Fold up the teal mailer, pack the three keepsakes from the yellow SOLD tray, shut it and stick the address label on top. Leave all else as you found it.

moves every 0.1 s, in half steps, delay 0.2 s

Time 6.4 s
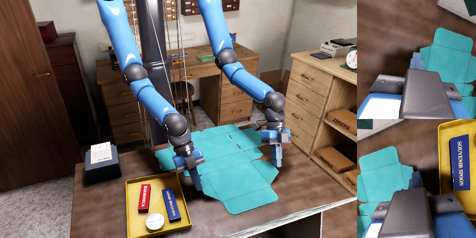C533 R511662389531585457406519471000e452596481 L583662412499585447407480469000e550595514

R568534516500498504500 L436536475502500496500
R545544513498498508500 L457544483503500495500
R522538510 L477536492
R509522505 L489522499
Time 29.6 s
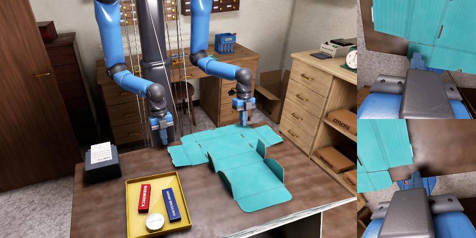C533 R478668460509598481405503469000e420609531 L571668490503598479405496469000e523609567

R501490426497502496500 L558488477497502501500
R506500417496502498500 L575498470497502501500
R511508417496502498500 L589500466
R515526433496502498500 L591500465496500498500
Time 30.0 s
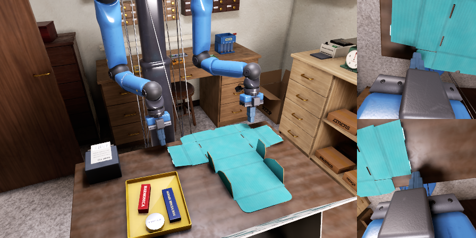C533 R477662449511597479405505470000e425609526 L580662486503597478405496470000e528609560

R518540453496502498500 L589500466496500498500
R512528477 L573502469
L556506471498502499500
L530524470496502500500
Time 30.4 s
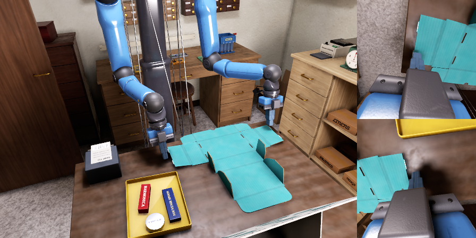C533 R480666434512597477404505471000e432609515 L597662479503597476405495471000e540608548

L513536468
L502526479
hold
hold
